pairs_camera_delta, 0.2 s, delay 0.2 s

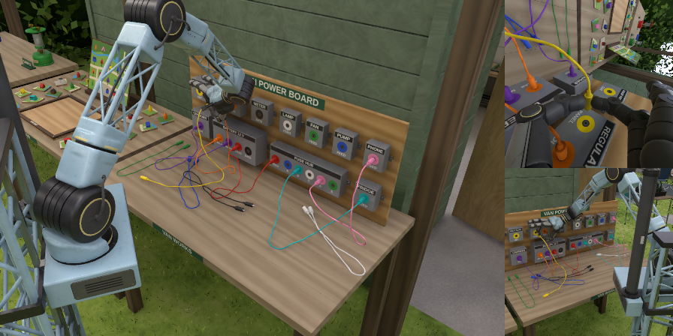R -170 -250 1709, -48 6 88, -40 -90 -16, 7, tips 0 -17 159, 30 105 171, 0 13 160, -30 106 171. Base. Camera 985, 1 -84 -54

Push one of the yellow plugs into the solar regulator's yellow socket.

position x=+6 y=-4 z=+5 rotation rx=+0.5 ry=+0.3 rz=-0.2 grip=-7 thumb thumb_x=+0 thumb_y=+19 thumb_z=-12 index index_x=+0 index_y=-5 index_z=+3 middle middle_x=+0 middle_y=-28 middle_z=-19 ring ring_x=+0 ring_y=-6 ring_z=+3 | base forward=+0 left=+0 turn_left=+0.0
